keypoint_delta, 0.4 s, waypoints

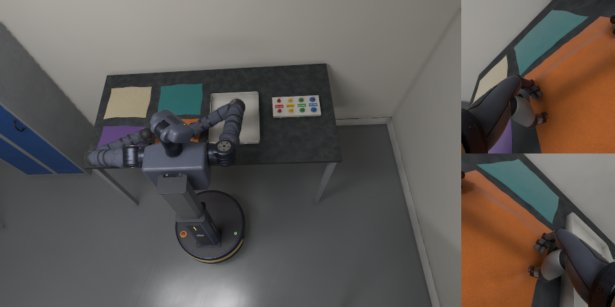R -393 1719 1044, 0 100 0, 2 0 100, 36, tips 15 21 124, 24 73 125, 6 72 125, -10 40 66, -21 39 60. L -620 1719 1047, 0 100 0, -2 0 -100, 36, tips 15 -21 124, 24 -72 125, 6 -72 125, -10 -40 66, -21 -39 59. Base. Camera 1734, -8 88 46, 100 9 0

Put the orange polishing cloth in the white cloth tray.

R500502500501500509502500492t500507500i500493500m500494500r500500500l500500500 L500502500499501509500501491t500493500i499504501m500507500r500500500l500500500 B500500500
